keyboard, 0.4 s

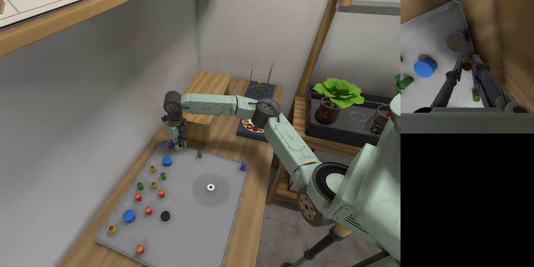R -120 723 645, 0 100 0, 64 0 77, 20. Base. Camera 762, -2 71 70, 100 3 0

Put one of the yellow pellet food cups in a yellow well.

> d1 r13 e1 x5
